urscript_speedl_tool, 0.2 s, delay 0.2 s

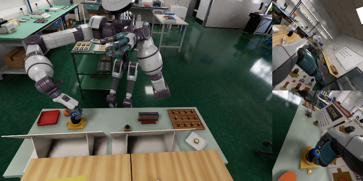R -358 726 628, 1 100 1, 94 0 -33, 39, tips 20 26 153, 30 87 155, 6 83 155. L -121 249 637, -92 16 -37, -37 6 93, 119, tips 21 13 152, 30 -130 154, 6 -130 154. Camera 826, 4 62 78, 100 -7 0

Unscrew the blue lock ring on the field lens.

speedl(in_tool([0.001, -0.001, -0.001, -0.03, 0.01, -1.95]), a=5) # right
rq_move(204) # right
set_thumb([0.000, 0.000, 0.000]) # right
set_index([0.000, 0.000, 0.000]) # right
set_middle([0.000, 0.000, 0.000]) # right
speedl(in_tool([0.000, 0.000, 0.000, 0.00, 0.00, 0.00]), a=5) # left
rq_move(0) # left
set_thumb([0.000, 0.000, 0.000]) # left
set_index([0.000, 0.000, 0.000]) # left
set_middle([0.000, 0.000, 0.000]) # left
